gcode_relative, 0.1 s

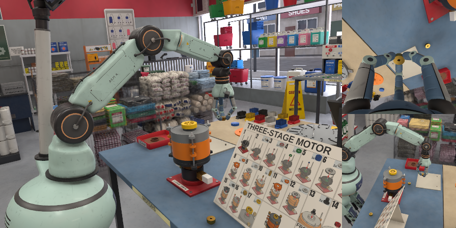R 602 -23 1014, 0 1 -100, -49 87 0, 19, tips 0 -17 146, 15 9 146, -16 9 146. Base. Camera -186 -898 1327, 50 83 -24, 85 -53 -8

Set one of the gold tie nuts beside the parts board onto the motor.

G91 G1 X-19.2 Y-8.1 Z10.8 A-0.1 B0.2 C4.7 S4.6
